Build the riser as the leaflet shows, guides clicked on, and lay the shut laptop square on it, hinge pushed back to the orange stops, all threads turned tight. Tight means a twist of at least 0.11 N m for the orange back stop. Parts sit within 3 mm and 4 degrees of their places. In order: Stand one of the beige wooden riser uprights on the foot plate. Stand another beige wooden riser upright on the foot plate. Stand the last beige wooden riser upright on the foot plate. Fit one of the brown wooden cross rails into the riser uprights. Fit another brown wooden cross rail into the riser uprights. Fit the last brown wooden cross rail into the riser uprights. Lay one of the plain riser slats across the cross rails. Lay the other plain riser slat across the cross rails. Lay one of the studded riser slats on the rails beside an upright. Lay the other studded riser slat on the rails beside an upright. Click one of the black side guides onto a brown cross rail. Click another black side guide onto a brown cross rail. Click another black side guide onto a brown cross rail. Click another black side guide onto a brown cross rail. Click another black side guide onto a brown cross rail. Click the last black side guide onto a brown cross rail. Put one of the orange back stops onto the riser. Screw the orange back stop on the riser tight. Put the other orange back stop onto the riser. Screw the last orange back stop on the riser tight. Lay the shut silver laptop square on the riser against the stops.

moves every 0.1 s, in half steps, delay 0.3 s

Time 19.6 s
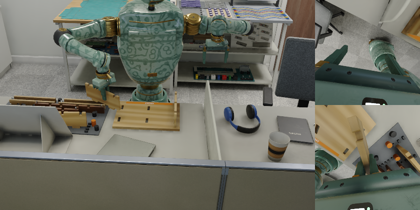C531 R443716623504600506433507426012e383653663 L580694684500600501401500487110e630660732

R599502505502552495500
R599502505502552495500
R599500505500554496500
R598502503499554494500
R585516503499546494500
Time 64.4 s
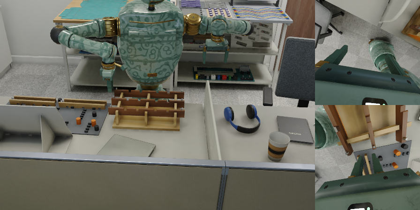C531 R436714642501600500492500400026e369651678 L580694684499600501401499487110e630660732

R430558543
R452572531
R476564515
R492542506
R498518501
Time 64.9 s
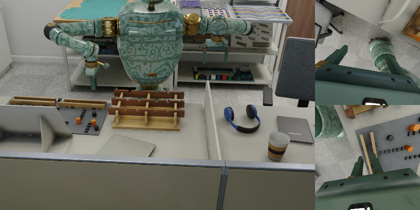C531 R414723655500600500491500400026e357658701 L580694684499600501401500487110e630660732

R500504500
hold
hold
R499514503
R499530503
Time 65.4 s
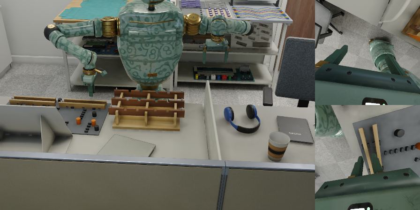C531 R413731656500600500491500400026e357659701 L580694684500600501401500487110e630660732

R499540503
R499544503
R499540503
R499530503
R499516503
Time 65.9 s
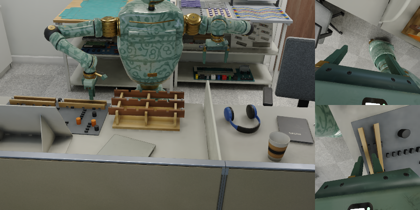C531 R412739657499600500491500400026e358660699 L580694684499600501401500487110e630660732

hold
R500500500
hold
hold
hold
R500498500500500500474
